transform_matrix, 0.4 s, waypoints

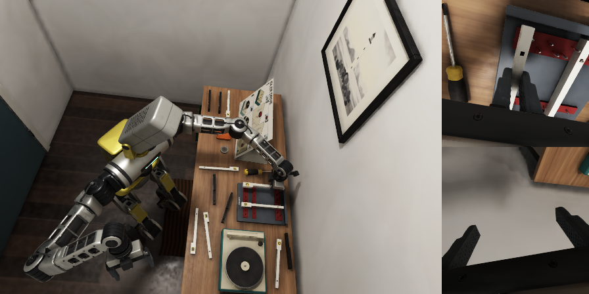R 357 -343 315, 40 -15 -91, 53 85 9, 110. L 579 370 80, 0 0 -100, 55 -84 0, 12. Base. Camera 581 -343 1404, -23 47 -85, 80 59 11
right matrix: -0.752 0.527 0.396 0.357 0.512 0.845 -0.154 -0.343 -0.416 0.087 -0.905 0.315; gripper: 0.110
left matrix: 0.837 0.546 0.002 0.579 0.546 -0.837 -0.004 0.370 0.000 0.005 -1.000 0.080; gripper: 0.012
base: 0.000 0.000 0.000

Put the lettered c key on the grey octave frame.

right matrix: -0.752 0.528 0.396 0.357 0.512 0.845 -0.154 -0.343 -0.416 0.087 -0.905 0.315
left matrix: 0.836 0.548 0.002 0.579 0.548 -0.836 -0.003 0.370 0.001 0.004 -1.000 0.077; gripper: 0.000
